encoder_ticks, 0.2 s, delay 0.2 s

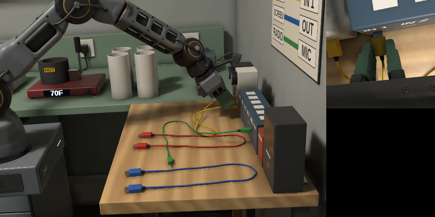R joints -15 44 81 -29 24 42, 692 131 54, 58 -5 -81, -7 -100 1, 19. Torso joints 406. Camera 486 -998 442, 1 94 -33, 100 -4 -7
1877,2552,2965,1715,2318,2532,19,406

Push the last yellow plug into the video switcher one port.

1884,2582,2911,1746,2337,2494,0,406
